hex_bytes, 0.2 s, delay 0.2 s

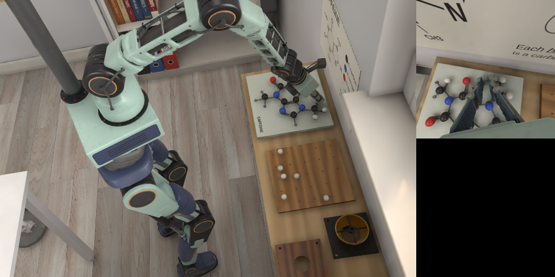R 173 1207 969, 39 89 23, 50 0 -87, 15. Base. Camera 1260, -13 81 57, 99 16 0

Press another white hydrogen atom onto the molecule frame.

7BC7F9852800800800FFF800800800
